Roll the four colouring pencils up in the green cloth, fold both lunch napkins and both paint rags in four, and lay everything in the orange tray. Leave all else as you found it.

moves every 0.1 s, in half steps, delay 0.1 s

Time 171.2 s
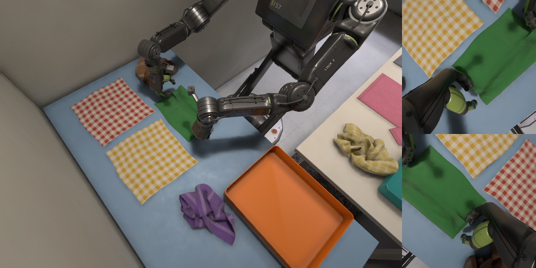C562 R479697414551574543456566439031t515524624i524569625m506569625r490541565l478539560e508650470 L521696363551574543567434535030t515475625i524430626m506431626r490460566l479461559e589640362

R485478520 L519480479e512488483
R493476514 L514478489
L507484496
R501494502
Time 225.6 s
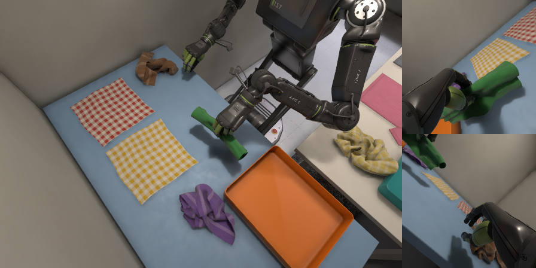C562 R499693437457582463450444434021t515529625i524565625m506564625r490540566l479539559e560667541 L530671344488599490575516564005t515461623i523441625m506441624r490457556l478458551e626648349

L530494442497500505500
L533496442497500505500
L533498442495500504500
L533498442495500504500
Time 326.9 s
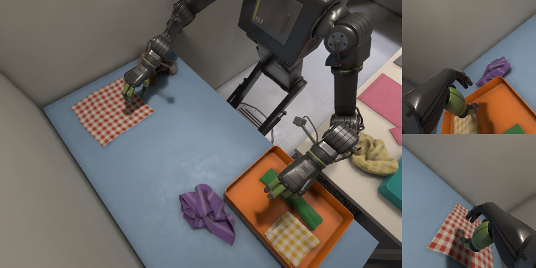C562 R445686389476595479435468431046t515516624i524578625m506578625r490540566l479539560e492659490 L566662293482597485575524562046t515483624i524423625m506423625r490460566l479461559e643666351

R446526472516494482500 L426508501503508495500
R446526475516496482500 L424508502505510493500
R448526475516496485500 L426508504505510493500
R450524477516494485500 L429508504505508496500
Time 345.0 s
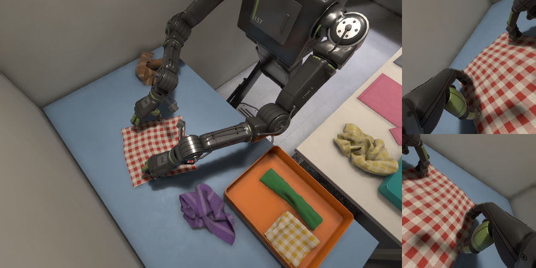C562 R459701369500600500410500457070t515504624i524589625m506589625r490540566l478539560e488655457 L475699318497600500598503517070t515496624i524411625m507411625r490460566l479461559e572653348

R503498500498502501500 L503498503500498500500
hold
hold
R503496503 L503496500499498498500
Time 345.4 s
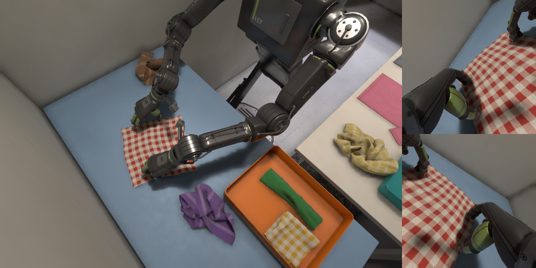C562 R459701368500600499409500458070t515504624i524589625m506589625r490540566l478539560e488656457 L475699318497600500598503518070t515496624i524411625m507411625r490460566l479461559e571653348

R504496502501502502500
L501496502502500499500
L501498502502500499500
hold
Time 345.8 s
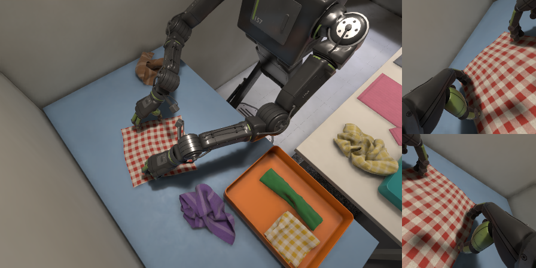C562 R460701369499600500409499459070t515504624i524589625m506589625r490540566l478539560e488656456 L475699318499600500598501519070t515496624i524411625m507411625r490460566l479461559e571652348

hold
R501502502 L504502502
R503506500 L503506500
R502508499 L503508500
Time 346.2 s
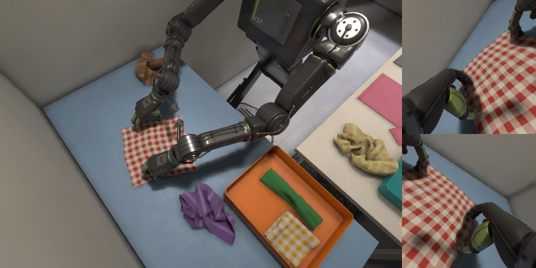C562 R460701369499600500409499458070t515504624i524589625m506589625r490540566l478539560e488656456 L475700318499600500598501519070t515496624i524411625m507411625r490460566l479461559e571652348

R502508499 L503508500
R501508502 L504510499
R501508502499500498500 L503508500
R502508499 L503506500
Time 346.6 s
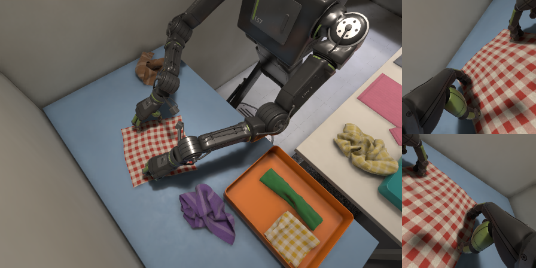C562 R460703368499600500409499458070t515504624i524589625m506589625r490540566l478539560e489656456 L476702318499600500598501519070t515496624i524411625m507411625r490460566l479461559e571653348

R502508499 L504508502
R503506500502500499500
Lt501500500
R501506502t501500500
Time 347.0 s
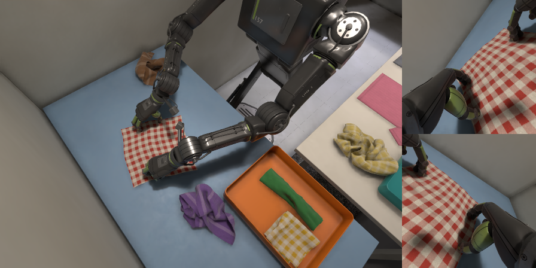C562 R460704368500600499409500458070t514504624i524589625m506589625r490540566l478539560e489657456 L476702318499600500598501519070t514496624i524411625m506411625r490460566l479461559e570652348

Rm501501500
Rt501501500i499498500m501500500 Lt501498500i500501500
Rt501507500i499495500m500497500r500500499l501501499 Lt501493500i500504500m500503500r500500499
Rt501513500i499493500m500494500r500500497l501500497 Lt501487500i500507500m500506500r500500497l500500498
Rt501516500i500493500m500492500l501500497 Lt501484500i500507500m500508500l501500497
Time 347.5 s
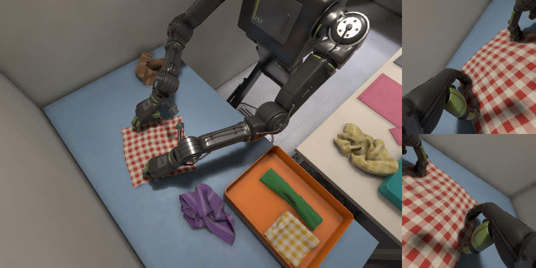C562 R460704368500600499409500458066t514506624i523586625m506588625r490540566l479539559e489656456 L475703318499600500598501519067t515494624i524413625m506412625r490460565l479461559e570652348

Rt501511500i500495500r500500497l501500497 Lt501488500i500505500r500500497
Ri500496500m500495500r500500497l501500497 L503508500t501493500i500504500m500504500r500500497l501499497
Ri500496500m500496500r500500497 Li500503500m500503500
Rt500502500i500498500l500500498 Lt500498500r500500498l500500498
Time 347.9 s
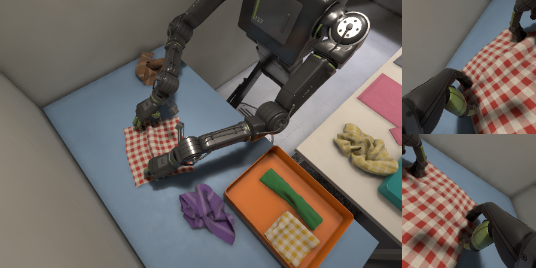C562 R460704368501600500409501458049t515516624i523579625m506580625r491540562l480539555e489656455 L476702318499600500598501519050t515485624i524420625m506419625r490460561l479460555e570652348

Rt500499500i500501500m500501500r499500500l500501500 Lt500499500i500499500m499500500r500499500l501500500
Rt500495500i500505500m500505500r499500503l500500503 Lt500504500i500496500m500496500r500500503l501501502
Rt500493500i500507500m500507500r500501504 Lt500507500i500494500m500494500r500500504l500502503
Rt500492500m500506501r500500502l500499503 Lt500507500r500500504l500500502
Rt500492500m500504501r500500502 Lt500507500m500496500r500500502l500500502
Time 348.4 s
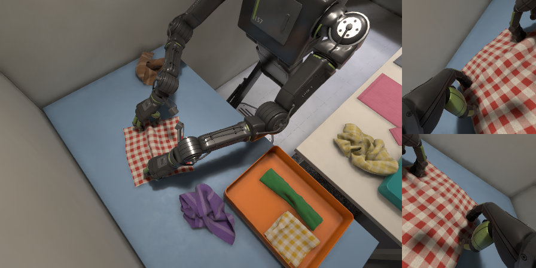C562 R460704368501600500409501458053t515514624i523582625m506582624r490540563l479539557e489656455 L475702318499600500598501519054t515486624i524417625m506417625r490460563l479461557e570652348

Rm500503501r500500502l500500502 Lt501506500r500500502
Rt501496500m500503501 Lt501506501m500498501l500500502
Rm500503501
Rt501502501i500499501m500501501 Lt501500500i500501500
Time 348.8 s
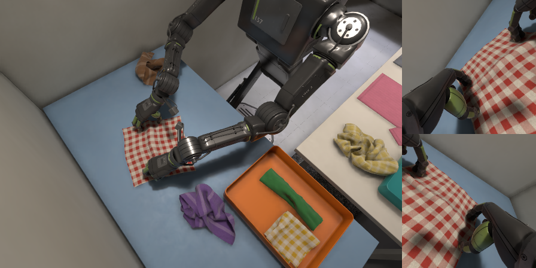C562 R460704368500600499409500458063t515507624i523585625m506584625r490540566l479539559e489657456 L475703318499600500598501519063t515492624i524415625m506414625r490460566l479461559e570652348

Rt500509500i500496500m500497500r500500499l500500499 Lt501491500i500504500m500503500r500500499
Rt501516500i500493500m500494500r500500497l500500497 Lt501484499i500507500m500506499r500500497l500500498
Rt501520498i500492499m500491499l501500497 Lt501479498i499508500m500509499l501500497
Ri500493499m500493499r500500497 Li499507500m500507499r500500497
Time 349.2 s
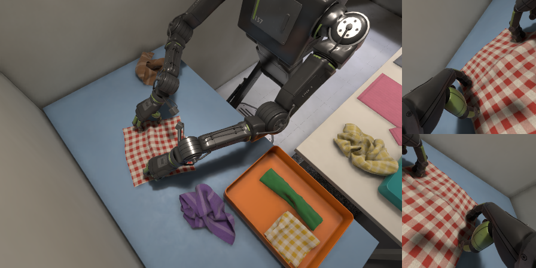C562 R460704368501600499409500458055t515512624i523581625m506582625r490540565l479539558e489656456 L476702318499600500598501519056t515489624i524419625m506416625r490460565l479461559e570652348

Rt500508499i500495500m500494500r500500497l501501497 Lt501491499i500506500m500506500r500500497l501499497
Rt500501500i500496500r500500497 Lt500499500
Rt500498501r500500497l500500498 Lt499514502i501495500m500496501r500500502l500500502
Rl500500499 Li500492500l500501503
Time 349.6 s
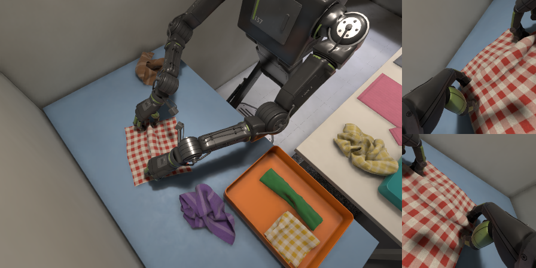C562 R459704368500600499409500458033t516526623i523574625m506574624r490540561l479540555e489656456 L475703318498600500598502519033t516473623i523426625m506425624r491460561l479460555e570652348

Rt499495501i500502501m500501501r500500501l500500501 Lt499514501i500491500m500495500
Rt499490501i500506501m500505501l500500503 Lt500512500i500497500m500498500r500500502l500500502
Rt499487501i500508500m500508500r499501505 Lt500511500
Rt500489501i501508500 Li500501500r499500502
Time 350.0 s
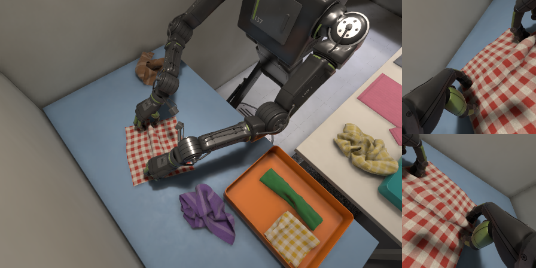C562 R460704368500600499409500458036t515523624i523574625m506574625r491540561l479540555e489656456 L475702318498600500598502519052t515485624i524417625m506419625r491460564l479461558e570652348

Rt500490501i501506500m500506501r500501503l500500502 Lt500506500i500501500
Rt500492500i500502500r500500502
Rt500493500m500501500l500500502 Lt501502501m500499501
Rt500499500 Lt501500501
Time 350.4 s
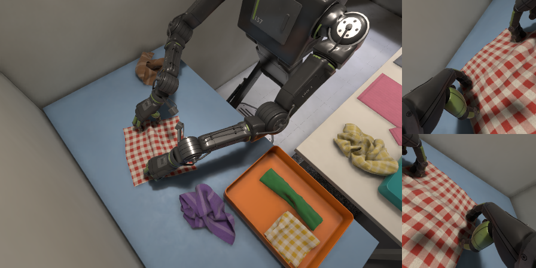C562 R459704368501600499409500458055t515512624i524582625m506581625r490541565l478539558e489656456 L475703318498600500598502519058t514492624i524418625m506419625r490460566l479461559e570652348

Rt500509500i500497500m500497500 Lt501491500i500503500m500503500r500499499
Rt501516499i500494500m500494500r500500497l501500498 Lt501484499i500506500m500506499r500500497l500500498
Rt501521497i500492499m500492499 Lt501480498i499508499m500508498l501500497
Rt501518497i499492499m500492499r500500497l501501497 Lt501481497i499509499m500508498r500500497
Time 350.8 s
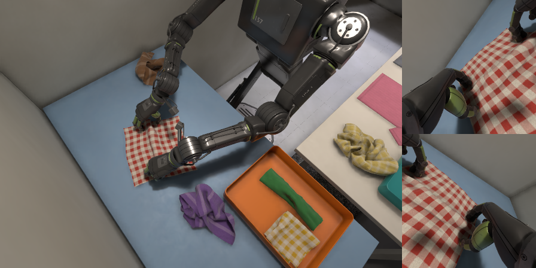C562 R460704368501600500409501458048t515516624i524579625m506579625r490540565l478539559e489656456 L476702318499600500598501519050t515487624i524421625m506422625r490460565l479461559e570652348

Rt501510498i500494499m500494499r500500497l501500498 Lt501487498i500508499m500507499r500500497l501499497
Rt500502500i500496500l500500498 Lt501495499i500505500l500500498
Rt500496501i500499500m500500501r500500499l501500500 Lt500503501i500501500m500501501r500500499l501500500
R504504505501500502500t499491502i500501501r500500502l500500502 L508506501500500500500t499508502i500498501m500497502r500500502l500500502
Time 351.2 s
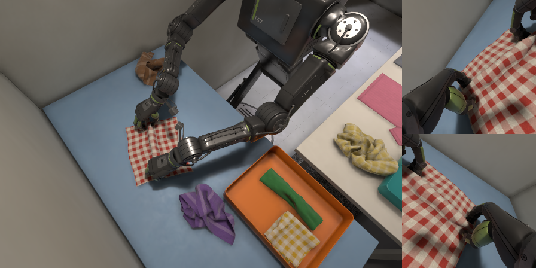C562 R459704368500600499409500458023t516533622i523571624m506571624r490540561l479540555e489657456 L475703318498600500598502519023t516468622i523430624m506431623r490460561l479460555e570653348

Rt499489502i500502501m500502501l500498503 Lt499510502i500497501m500496502r500499504l500500503
Rt499490502m500502501r500500502l500499503 L506506501t499510502m500496501l500500504
Rt499491502m500502501r500500502 Lt499510502i501498501r500500502l500500502
Rt499491502m500502501r500500502 Lt499509502m500497501r500500502l500500501
